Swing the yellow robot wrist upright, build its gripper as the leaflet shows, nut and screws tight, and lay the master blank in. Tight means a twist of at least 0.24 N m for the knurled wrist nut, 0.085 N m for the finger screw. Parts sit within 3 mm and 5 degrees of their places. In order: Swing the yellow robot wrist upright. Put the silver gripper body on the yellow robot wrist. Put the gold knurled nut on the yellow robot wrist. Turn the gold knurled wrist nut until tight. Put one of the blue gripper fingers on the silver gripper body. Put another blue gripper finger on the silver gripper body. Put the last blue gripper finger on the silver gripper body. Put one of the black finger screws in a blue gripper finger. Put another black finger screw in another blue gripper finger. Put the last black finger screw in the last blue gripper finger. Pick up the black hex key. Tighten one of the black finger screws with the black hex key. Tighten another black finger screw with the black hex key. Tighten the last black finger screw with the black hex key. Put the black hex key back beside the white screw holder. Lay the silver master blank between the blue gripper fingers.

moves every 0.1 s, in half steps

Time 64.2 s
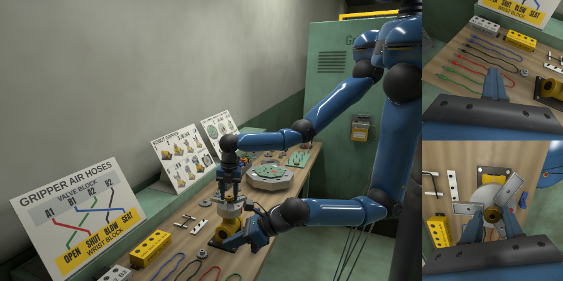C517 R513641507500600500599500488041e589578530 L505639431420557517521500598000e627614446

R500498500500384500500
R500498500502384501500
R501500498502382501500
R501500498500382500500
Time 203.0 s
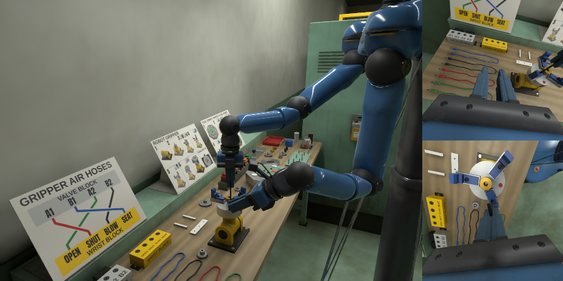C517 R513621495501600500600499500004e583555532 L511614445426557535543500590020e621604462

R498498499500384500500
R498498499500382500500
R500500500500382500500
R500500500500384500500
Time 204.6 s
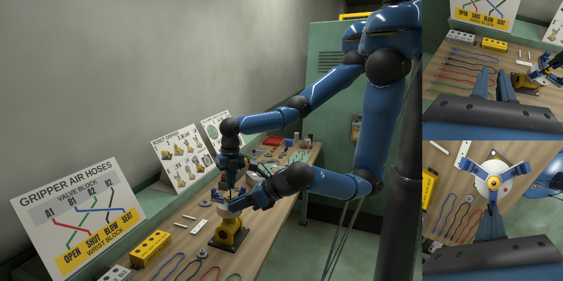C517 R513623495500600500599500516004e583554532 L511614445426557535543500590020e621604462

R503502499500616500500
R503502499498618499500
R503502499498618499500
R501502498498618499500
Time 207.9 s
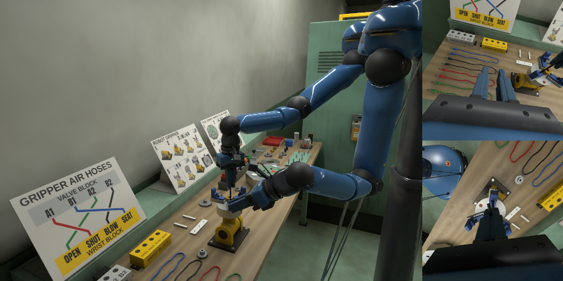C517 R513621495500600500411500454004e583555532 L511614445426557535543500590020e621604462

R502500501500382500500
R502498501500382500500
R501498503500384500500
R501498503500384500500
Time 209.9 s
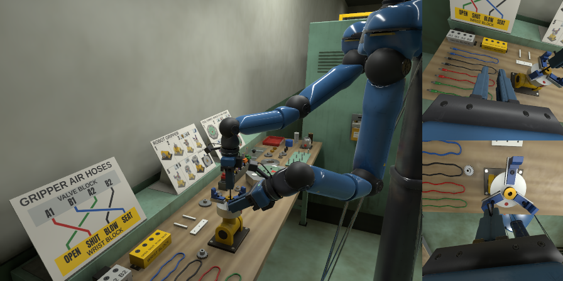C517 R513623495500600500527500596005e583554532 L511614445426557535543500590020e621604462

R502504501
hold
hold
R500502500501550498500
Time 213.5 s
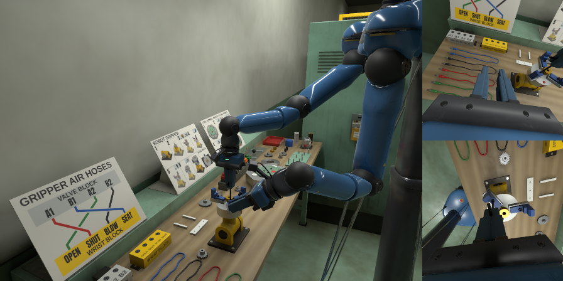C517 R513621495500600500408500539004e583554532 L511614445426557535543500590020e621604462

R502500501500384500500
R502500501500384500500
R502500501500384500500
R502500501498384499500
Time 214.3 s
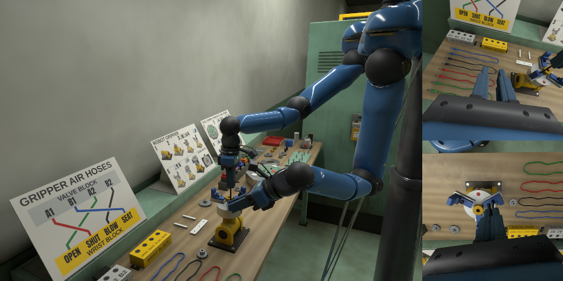C517 R513621495501600500480500402004e584555532 L511614445426557535543500590020e621604462

R499500502500384500500
R499500502500382500500
R499498502500382500500
R499498502500384500500
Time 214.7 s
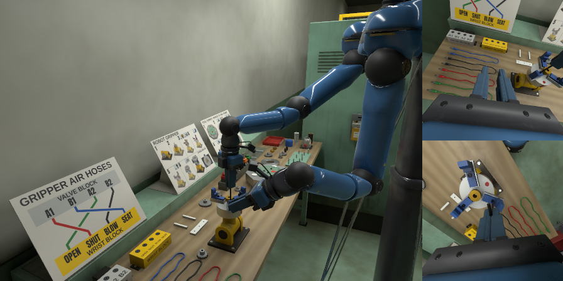C517 R513622495501600500563500423004e583555532 L511614445426557535543500590020e621604462

R500498500500384500500
R500500500500382500500
R500500500500382500500
R500498500500384500500
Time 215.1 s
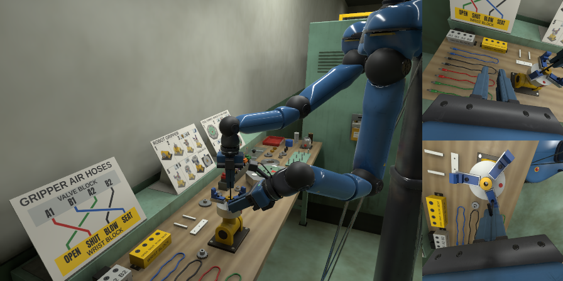C517 R513621495501600500600499500004e583554532 L511614445426557535543500590020e621604462

R500500500499384502500
R500500500500384500500
R500500500500382500500
R498498499500382500500
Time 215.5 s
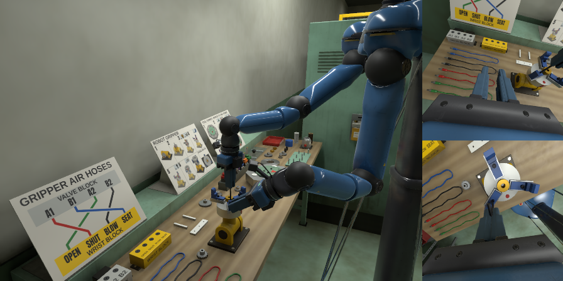C517 R513622495500600500563500578004e583554532 L511614445426557535543500590020e621604462

R500502500500392500500
R498506499498432499500
R500514500
R500510500
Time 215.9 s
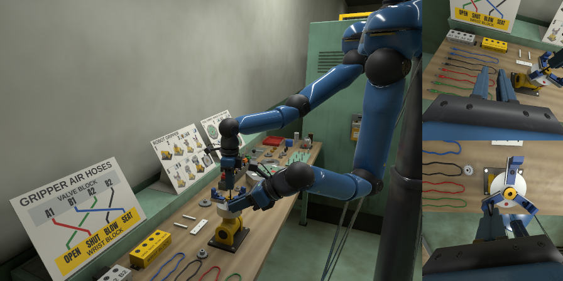C517 R513623495501600500527500596005e583553532 L511614445426557535543500590020e621604462

hold
hold
R502502501500548500500
R502502501500598500500
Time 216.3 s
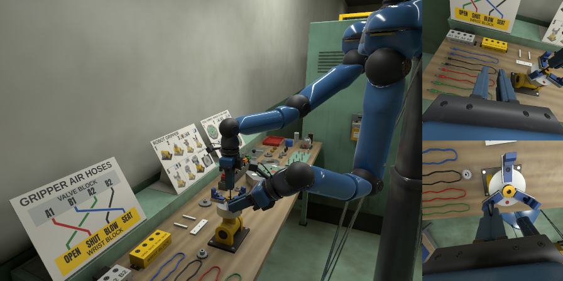C517 R513623495500600500549500587004e583553532 L511614445426557535543500590020e621604462

R502502501500616500500
R502502501500618500500
R502502501500620500500
R502502501500620500500
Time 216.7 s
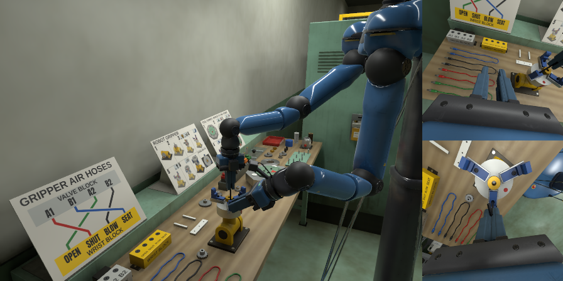C517 R513623495500600500599500517004e583554532 L511614445426557535543500590020e621604462

R503502499501618498500
R503502499501618498500
R503502499500618500500
R503502499500618500500
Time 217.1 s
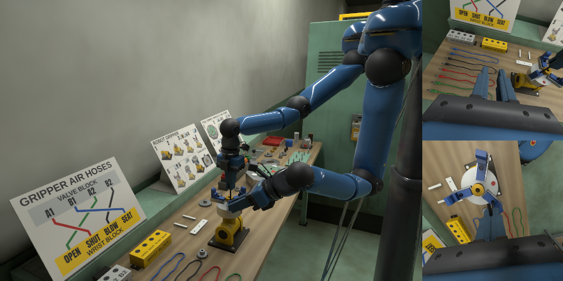C517 R513623495500600500575500434004e583554532 L511614445426557535543500590020e621604462

R503502499500618500500
R501502498500618500500
R501502498498616499500
R501502498498616499500
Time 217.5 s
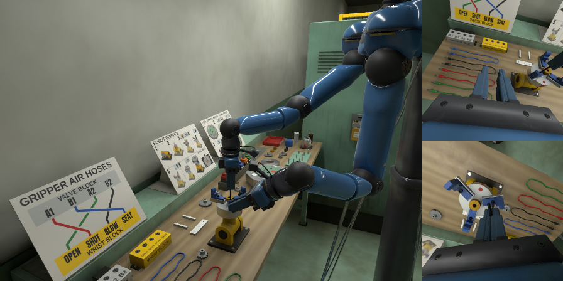C517 R513623495500600500496500400004e583554532 L511614445426557535543500590020e621604462

R500502500500616500500
R500502500500616500500
R500502500500618500500
R500502500500618500500
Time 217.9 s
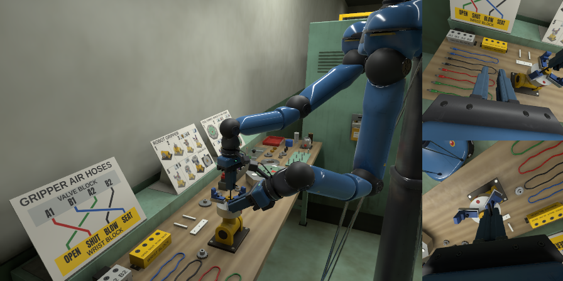C517 R513623495500600500420500440004e583554532 L511614445426557535543500590020e621604462

R500504500500616500500
R500504500500616500500
R500504500500618500500
R500504500500618500500
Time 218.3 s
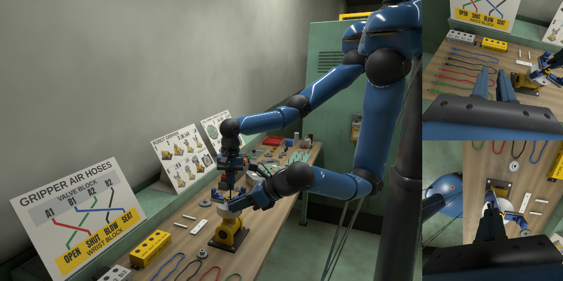C517 R513623495500600500403500524004e583554531 L511614445426557535543500590020e621604462

R500504500500616500500
R499504502500608500500
R499504502500568500500
hold
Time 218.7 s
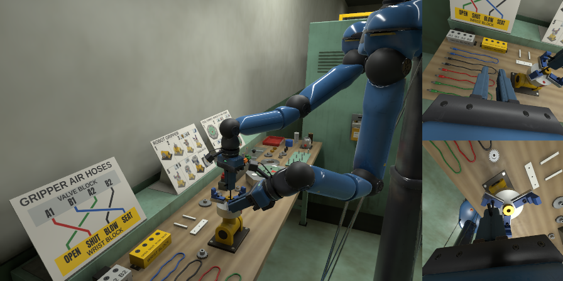C517 R513623495500600500436500577004e583553532 L511614445426557535543500590020e621604462

hold
R500502500500500500500
hold
hold
R500494500
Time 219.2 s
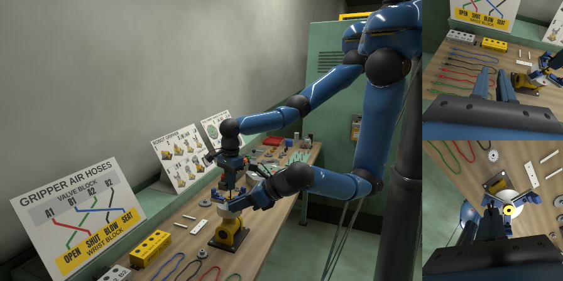C517 R513623495500600500437500577004e583553532 L511614445426557535543500590020e621604462

R500488500500490500500
R500488500500450500500
R503494499500406500500
R503498499500386500500
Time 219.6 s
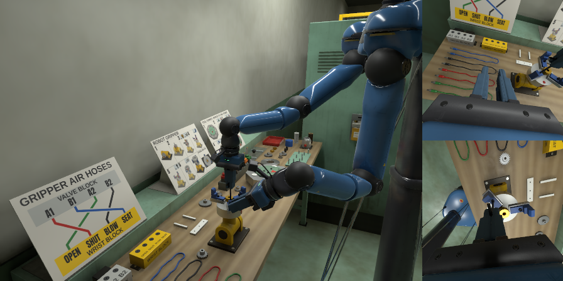C517 R513622495500600500408500539004e583554532 L511614445426557535543500590020e621604462

R503498499500384500500
R502498501500384500500
R502500501500384500500
R500500500500384500500
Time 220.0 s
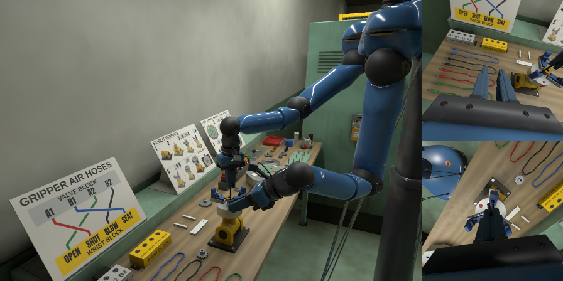C517 R513622495500600500411500454004e584555532 L511614445426557535543500590020e621604462

R502498501500384500500
R502498501500382500500
R501500503500382500500
R501500503500384500500
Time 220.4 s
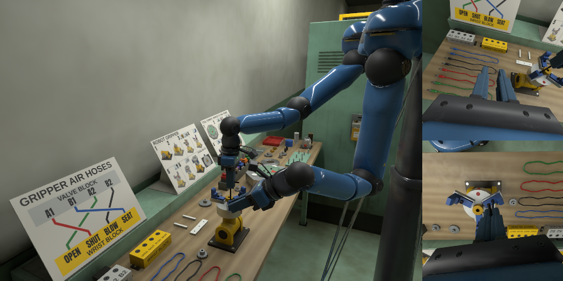C517 R513622495500600500480500402004e584555532 L511614445426557535543500590020e621604462

R501500503500384500500
R500500500500382500500
R500498500500382500500
R499498502500384500500
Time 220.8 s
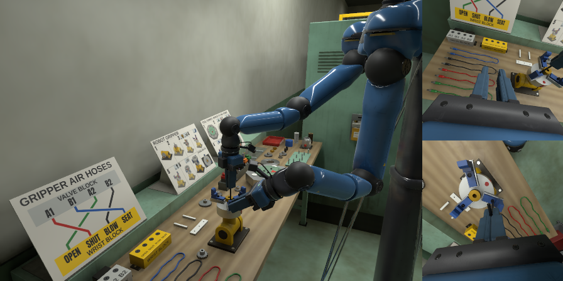C517 R513622495500600500564500423004e584555532 L511614445426557535543500590020e621604462

R499500502500384500500
R500500500500384500500
R500498500500384500500
R500498500500382500500
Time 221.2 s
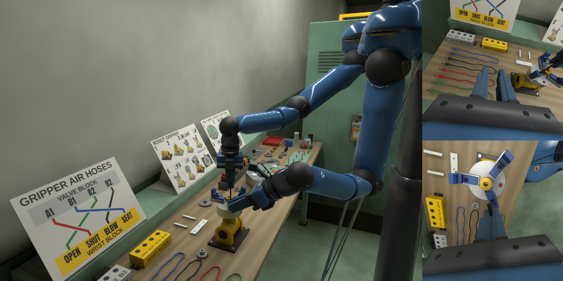C517 R513622495501600500600499500004e583554532 L511614445426557535543500590020e621604462

R500500500500382500500
R498500499499384502500
R498498499499384502500
R500500500500382500500
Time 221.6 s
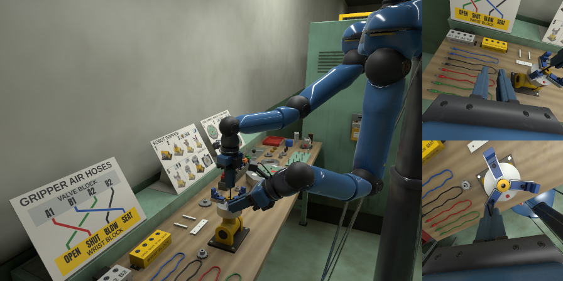C517 R513622495500600500563500578004e583554532 L511614445426557535543500590020e621604462

R500502500500390500500
R500506500500432500500
R500512500
R500510500
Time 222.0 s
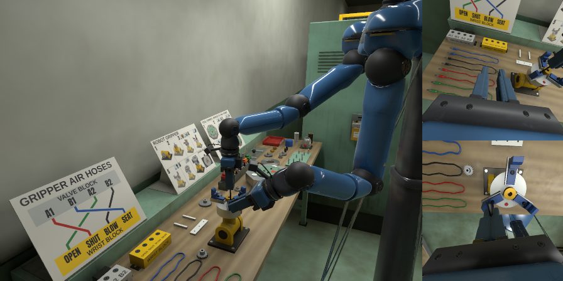C517 R513623495500600500526500596004e583553532 L511614445426557535543500590020e621604462

R502504501500500500500
hold
hold
R500504500500546500500
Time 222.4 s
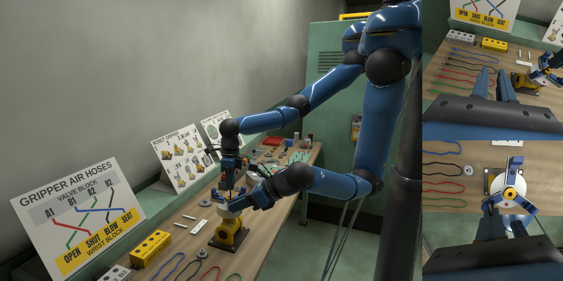C517 R513623495500600500530500595004e583553532 L511614445426557535543500590020e621604462

R502504501500592500500
R502504501500610500500
R502504501500610500500
R502504501500610500500
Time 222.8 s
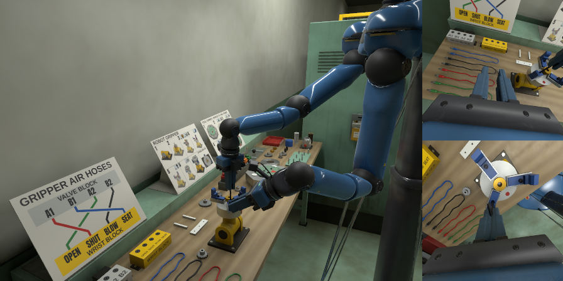C517 R513624495500600500590500544004e583554532 L511614445426557535543500590020e621604462

R502504501500612500500
R502504501500612500500
R503504499500610500500
R503504499500610500500
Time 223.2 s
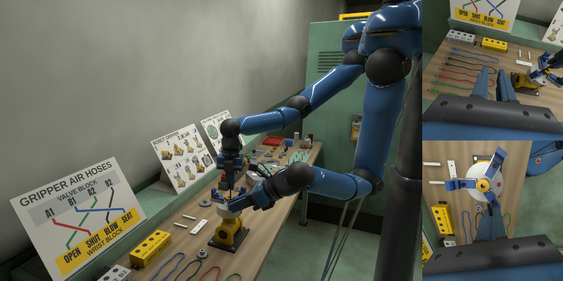C517 R513624495500600501593500464004e583554532 L511614445426557535543500590020e621604462

R503504499498610499500
R503504499498610499500
R501504498498612499500
R501504498500612500500
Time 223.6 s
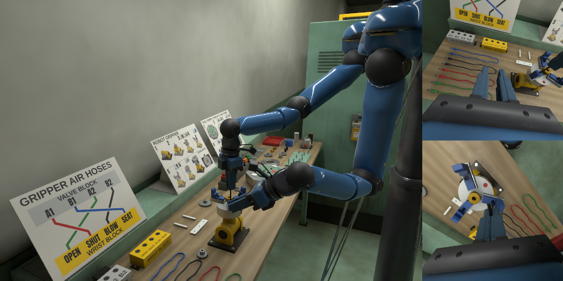C517 R513624495500600500536500407004e583555532 L511614445426557535543500590020e621604462

R501504498500610500500
R501504498500610500500
R501504498498612499500
R500504500498612499500
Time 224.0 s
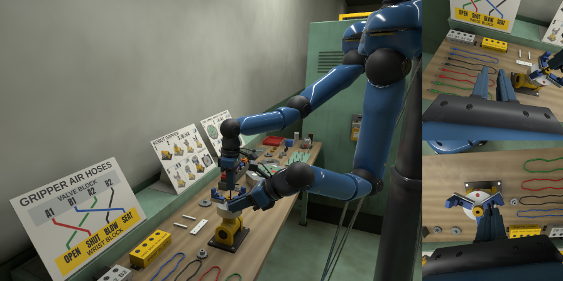C517 R513624495500600500456500410004e583554531 L511614445426557535543500590020e621604462

R500504500498610499500
R500504500500610500500
R501504498500604500500
R500504500500566500500
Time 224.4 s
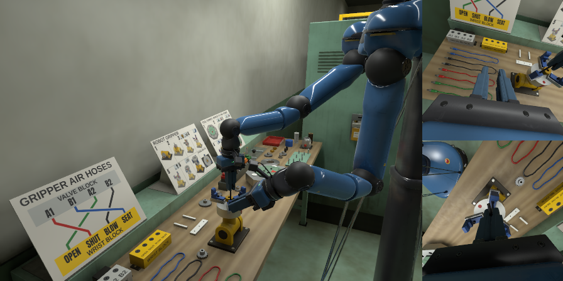C517 R513624495500600500406500465004e583554531 L511614445426557535543500590020e621604462

hold
hold
hold
R500504500500528500500
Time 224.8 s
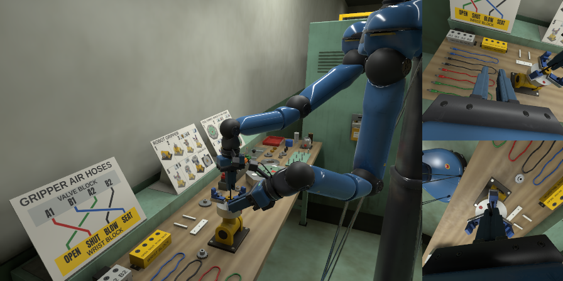C517 R513624495500600500404500471004e583554532 L511614445426557535543500590020e621604462

R500504500500552500500
R500504500500538500500
hold
R500504500500504500500
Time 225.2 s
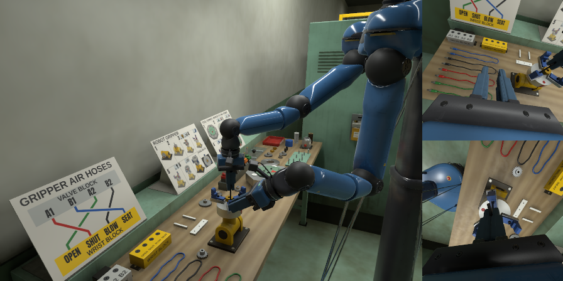C517 R513624495500600500400500492004e583554531 L511614445426557535543500590020e621604462

hold
R500504500500506500500
R500504500500528500500
R500504500500548500500
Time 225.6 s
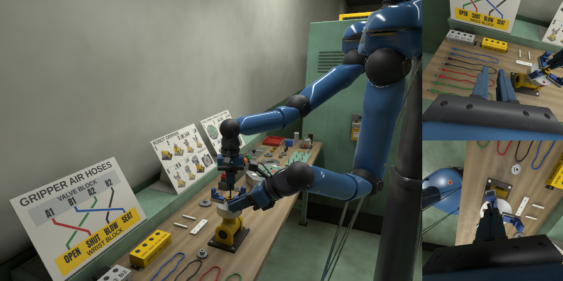C517 R513624495500600500400500506005e583553531 L511614445426557535543500590020e621604462

R500504500500538500500
hold
hold
hold
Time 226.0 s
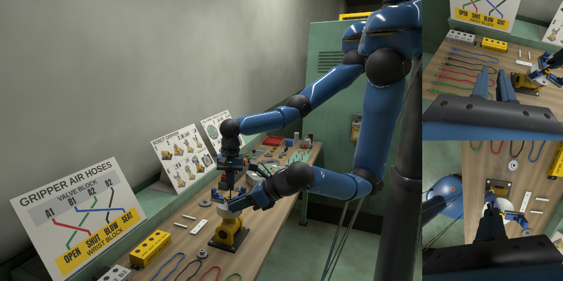C517 R513624495500600500401500517005e583553531 L511614445426557535543500590020e621604462

R500504500501530498500
R500504500501552498500
R500504500500538500500
R502504501500516500500
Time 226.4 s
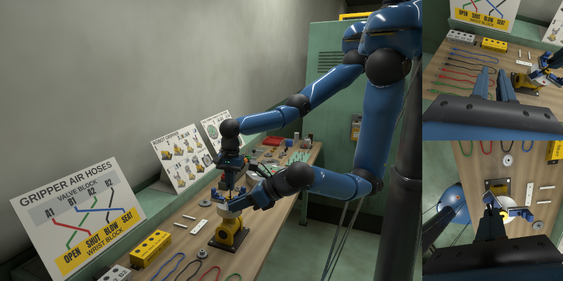C517 R513624495500600500408500539005e583553531 L511614445426557535543500590020e621604462

hold
hold
R500504500500486500500
R500502500500470500500
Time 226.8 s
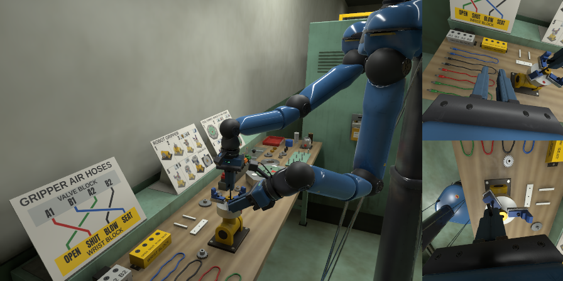C517 R513624495500600500405500533005e583553531 L511614445426557535543500590020e621604462

R500490500501478498500
R502480501501486498500
R504478506500456500500
R509488513500420500500
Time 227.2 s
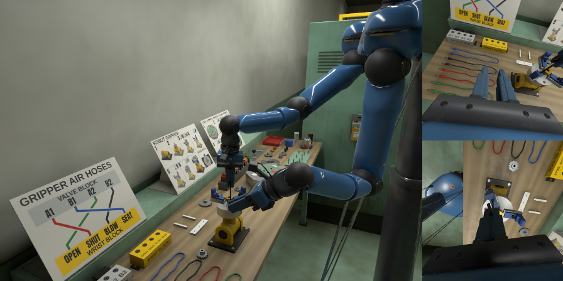C517 R513620495500600500400500504005e584555532 L511614445426557535543500590020e621604462

R510492516500406500500
R510494516500402500500
R508494515500402500500
R508494515501402498500
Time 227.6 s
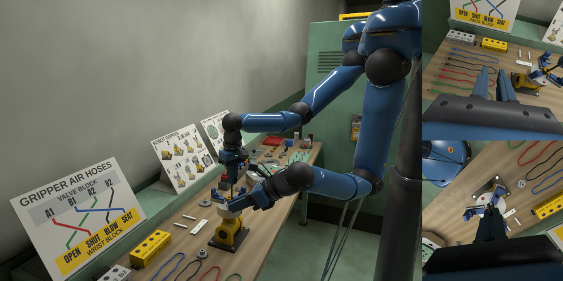C517 R515619499500600500423500436004e586561534 L511614445426557535543500590020e621604462

R508494515501402498500
R508494515500400500500
R509494513500400500500
R509494513500402500500
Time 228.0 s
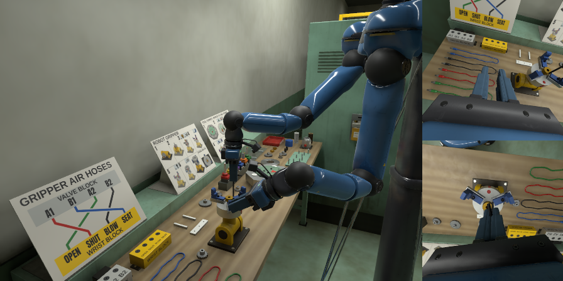C517 R517618502500600500488500401004e588565537 L511614445426557535543500590020e621604462

R508494515500402500500
R510494516501400498500
R508494515500400500500
R508494515500402500500
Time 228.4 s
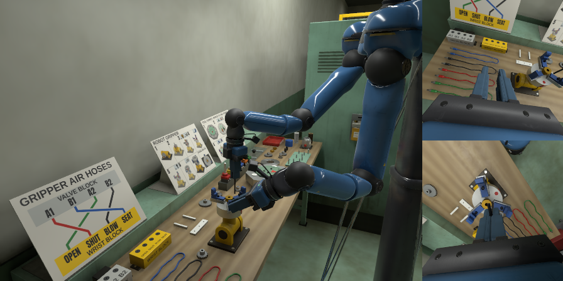C517 R519617505500600500559500419004e590569539 L511614445426557535543500590020e621604462

R508494515500402500500
R508492515502402501500
R509494513502402501500
R509494513500400500500
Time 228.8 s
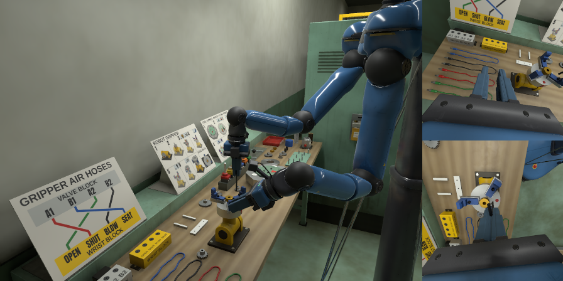C517 R520615508500600500598500481004e592571540 L511614445426557535543500590020e621604462

R508494515501400498500
R508494515501402498500
R508494515500402500500
R509494513500400500500
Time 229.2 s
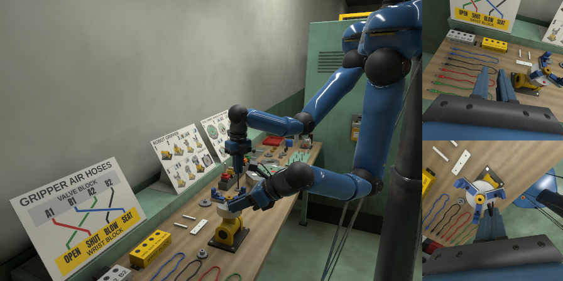C517 R522614512500600500585500553004e593574542 L511614445426557535543500590020e621604462

R509494513500400500500
R508494515500408500500
R504496509500444500500
R501498503500480500500
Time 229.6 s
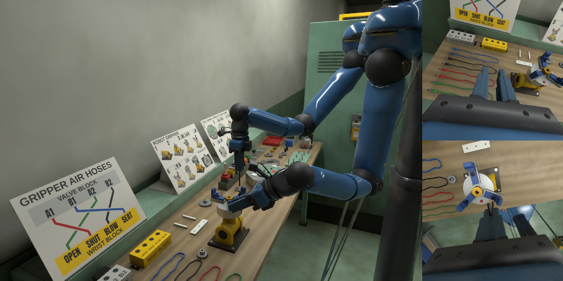C517 R523613514500600500546500589004e594575544 L511614445426557535543500590020e621604462

hold
hold
R500520500
R499538502
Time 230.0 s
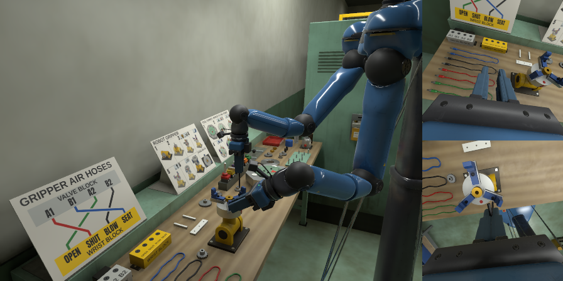C517 R523616514500600500545500589004e594576544 L511614445426557535543500590020e621604462

R499536502499502502500
R500524500
R500516500
R500510500
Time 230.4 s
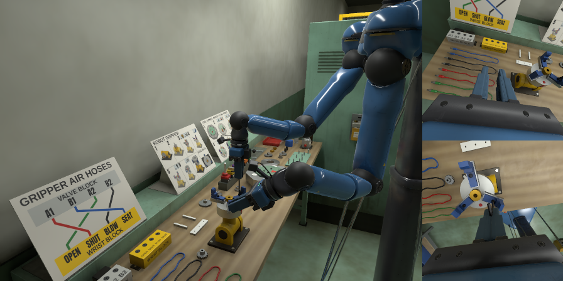C517 R523621514500600500546500589004e596577544 L511614445426557535543500590020e621604462

R500508500
R500508500
R500506500
R500502500
